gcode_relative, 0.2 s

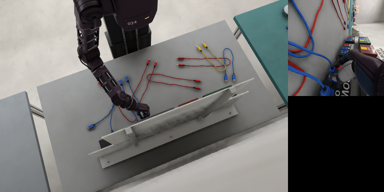R 410 -90 898, 71 -1 -71, -1 100 -2, 6, tips 14 24 105, 13 48 106, 6 38 52, -9 37 47, -18 35 43. Base. Camera 638 -170 2058, -29 9 -95, 36 93 -2

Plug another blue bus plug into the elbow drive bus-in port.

G91 G1 X2.7 Y-0.5 Z0.0 A0.0 B0.0 C0.0 S0.0
M100 (thumb) -1.5 0.8 -0.5
